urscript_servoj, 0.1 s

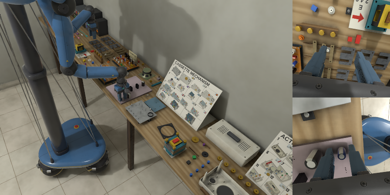R joints 21 -12 96 0 -84 -112, 335 -311 19, 0 0 -100, -100 -2 0, 32. L joints 23 8 103 0 -111 -23, 446 369 180, 0 0 -100, 0 100 0, 60. Torso joints 845. Base. Camera -253 -1360 1068, 46 60 -65, 82 -58 4
servoj([0.3610, -0.2119, 1.6717, 0.0030, -1.4585, -1.9479]) # right
rq_move(168) # right
servoj([0.3974, 0.1419, 1.7999, -0.0012, -1.9452, -0.4008]) # left
rq_move(93) # left
set_torso([0.845])
set_base([0.000, 0.000, 0.0000])

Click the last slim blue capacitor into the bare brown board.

servoj([0.3607, -0.2112, 1.6732, 0.0029, -1.4610, -1.9476]) # right
rq_move(255) # right
set_base([0.000, 0.000, 0.0001])
